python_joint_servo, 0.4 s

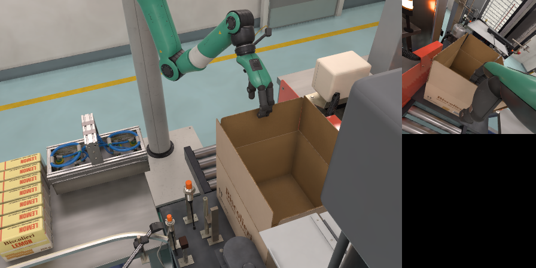R joints -36 10 128 -21 -106 25, 516 248 271, -2 0 -100, 100 -1 -2, 76, tips 22 10 153, 30 107 155, 6 107 154. Camera 1384 -224 1043, -70 22 -68, 33 94 -4
arm.servo_j([-0.625, 0.174, 2.226, -0.368, -1.851, 0.430])
arm.gripper.move(0.076)
arm.move_thumb(0.022, 0.010, 0.153)
arm.move_index(0.030, 0.107, 0.155)
arm.move_middle(0.006, 0.107, 0.154)

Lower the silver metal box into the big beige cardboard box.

arm.servo_j([-0.644, 0.146, 2.253, -0.383, -1.839, 0.444])
arm.move_index(0.030, 0.106, 0.155)
arm.move_middle(0.006, 0.106, 0.155)
